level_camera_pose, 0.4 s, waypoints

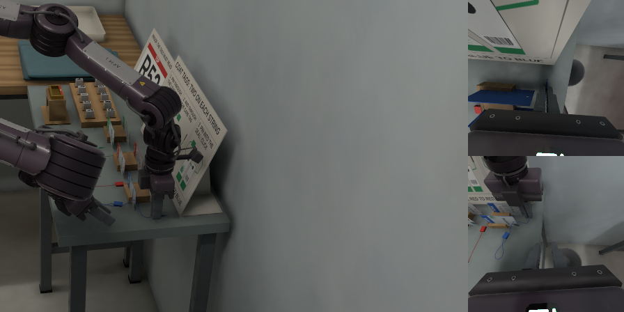R -160 985 1400, 64 71 31, 43 0 -90, 22. L -58 1038 1509, 0 100 0, 31 0 -95, 3. Base. Camera 1050, 6 50 87, 99 -12 0
R460746600564571531543500410022 L486760627500600500531500405003 B500500500

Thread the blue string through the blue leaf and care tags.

L484756627500600500521500402005
